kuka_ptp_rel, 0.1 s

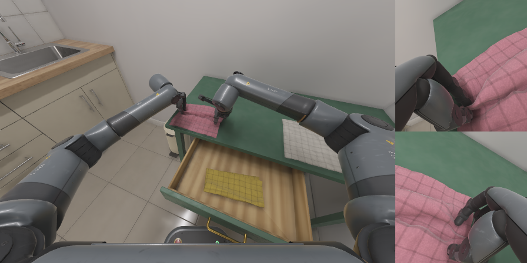R joints 65 51 -60 94 -132 82 -92, 617 -104 822, 3 15 -99, 86 -50 -5, 18, tips 17 23 123, 26 70 125, 6 44 75, -13 41 66. L joints 54 37 -48 84 50 -64 35, 701 80 816, -7 -12 -99, -96 29 3, 0, tips 16 -29 124, 23 -44 123, 6 -45 64, -14 -43 56. Torso joints 533. Base. Head 0 49. Camera 128 0 1285, 66 0 -75, 0 -100 0

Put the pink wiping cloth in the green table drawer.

R: PTP_REL {A1 -0.05, A2 0.02, A3 -0.04, A4 0.04, A5 -0.04, A6 -0.05, A7 0.05}
R: GRIP(18.5)
